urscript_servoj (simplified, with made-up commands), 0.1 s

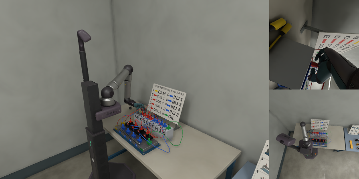R joints -16 64 8 115 91 -80 -75, 401 -81 115, -31 -86 -40, 94 -35 4, 17, tips 17 24 106, 17 68 107, 7 43 69, -10 40 60, -22 41 54. Torso joints 806. Base. Camera -579 -1273 903, 56 76 -32, 79 -61 -4
servoj([-0.2858, 1.1172, 0.1347, 2.0052, 1.5832, -1.3940, -1.3065])
rq_move(211)
set_thumb([0.017, 0.024, 0.106])
set_index([0.017, 0.068, 0.107])
set_middle([0.007, 0.043, 0.069])
set_ring([-0.010, 0.040, 0.060])
set_little([-0.022, 0.041, 0.054])
set_torso([0.806])
set_base([0.000, 0.000, 0.0000])

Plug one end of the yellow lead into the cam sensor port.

servoj([-0.2989, 1.1032, 0.1505, 1.9899, 1.6087, -1.4088, -1.3345])
rq_move(215)
set_thumb([0.017, 0.026, 0.106])
set_index([0.017, 0.069, 0.107])
set_middle([0.007, 0.043, 0.074])
set_ring([-0.010, 0.040, 0.063])
set_little([-0.021, 0.039, 0.057])
